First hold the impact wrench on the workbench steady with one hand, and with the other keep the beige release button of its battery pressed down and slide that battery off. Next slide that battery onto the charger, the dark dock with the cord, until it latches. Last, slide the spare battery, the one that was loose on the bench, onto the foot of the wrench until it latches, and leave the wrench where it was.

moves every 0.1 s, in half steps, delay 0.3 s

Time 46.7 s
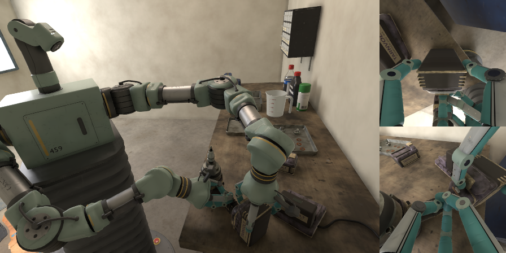C527 R517626369582554517486548414006t500502642i506485640m514504636e406596328 L532620351492599512456507411085t500550647i546472647m459477647e521551411

R488552492t500491506i501516504m478502513 L502498500
Ri501516503 Lm535519486
Rm478502513
Rt500496503i495511500m482501510 Li465524488
R496550504t500506498i485501493m497494500 L502498498
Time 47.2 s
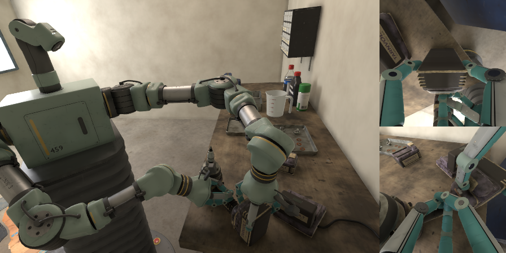C527 R517625369582555517486547413005t500502642i510486643m514504637e407596329 L532620351492599512456507411079t500549646i543473646m463479646e521551411

Rt500509496i483497490m504491494
Rt500510495i481497490m507489493 L502498498
R496548506t500524483i464487471m523479473
Ri464488472m523478474
Rm520479476 Li466526488
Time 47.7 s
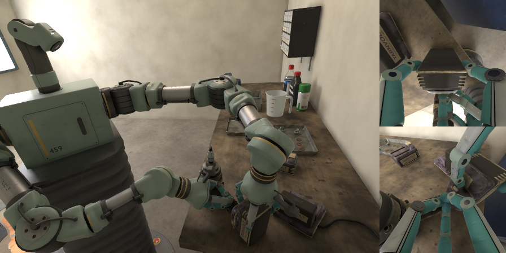C527 R517626368582555516485548414000t500497644i511496644m502508644e406596328 L532620351492599513456508411079t500548646i543472646m463478646e521551411

Rt500521486i465495475m512483485 L504498496
Ri469500479m509483488 L506498492
Ri469499478 L506498490
Rt500492505i498516504m480500512 L508498488
Ri499516503m479500512 L510494486
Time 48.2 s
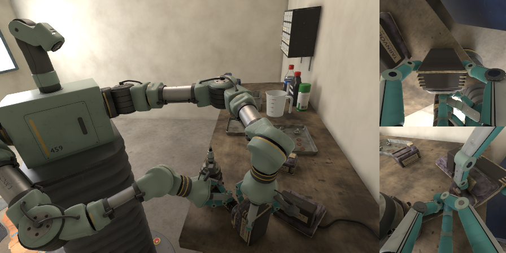C527 R517625369582554517486548413007t500503642i506485641m515504635e406596329 L532620351492599513456508411079t500548646i543472646m463479646e521551411

R490552492 L512490486
L512486484
L512484482i467529488m535521485
R496550504m487499505 L512480482i465525488
Rt500498501 L512476480
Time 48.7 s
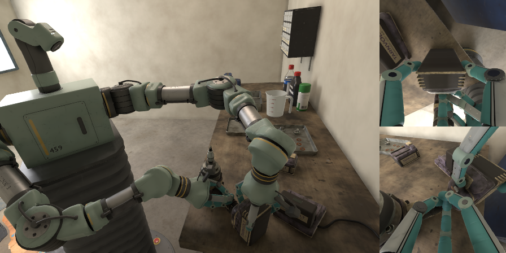C527 R517626368582555516485548413002t500496645i512493646m507505642e406596328 L532620351491599514455508411079t500547646i542471646m462478646e521551410

Rt500523483i464489471m519481477 L512472478
Rt500525482i463488469m521480474 L512468476
Rt500524483m519482477 L512466476
Rt500521484i466493473m512484483 L512462474
Rt500518487i471499478m508486488 L512462474
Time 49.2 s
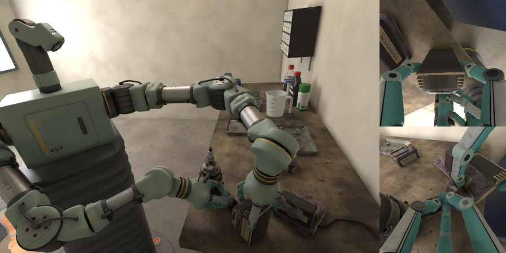C527 R517626368582554516485548414001t500497644i510493644m509505640e406596328 L533620351490598514455509411079t500545646i540468646m461477647e520551409

R486550496m507486488
R486546498i472499478m506486489
Rt500493504i498514502m480501512 Li465524488m534519486
R486544498i499514502m480501513 L500492504
R486544498t500495503i496512500m482500511
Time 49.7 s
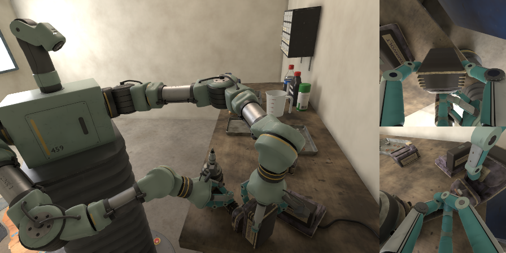C527 R518626369582555517486548413008t500504641i507485641m515504634e406596328 L535616347492599513455507411079t500547646i542471647m462479647e520549406

R488544504t500503499i486506494m490497505 L498494502
R490542508t500509496i481500490m496493499
Rt500511494i478499487m499492496
Rt500513492i476497485m502489494 L500486502
Rt500519485i469492474m509484485 L500470498i465523488m534520486
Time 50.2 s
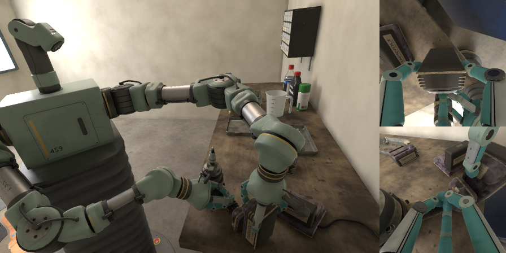C527 R517627367582555516485547413003t500499643i511490642m511505638e406596328 L535616347492599512456507411079t500547646i541471647m462479647e520548407

Rt500518486i470493475m509484486 L502444496
Rt500517487i471494476m507485488 L502420494
Rt500516489i472496478m505487491 L504394494500490498500
Rt500514491i473496479m503488493 L508378496500476498500
R484532498t500512493i475497481m501489495 L520378502500458496500
